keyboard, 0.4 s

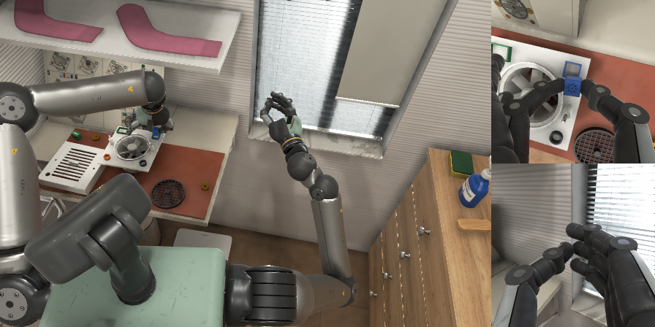R 96 714 817, -28 -10 95, 96 -7 28, 0, tips 0 -8 145, 23 2 146, 0 7 147, -23 2 146. L -258 818 801, -14 94 32, 99 16 -3, 12, tips 0 16 145, 23 -78 145, 0 -14 146, -23 -77 145. Base. Camera 944, 2 77 63, 100 -2 0

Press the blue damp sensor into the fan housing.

L> a5 f10 w8 i1 e3 j1 x12
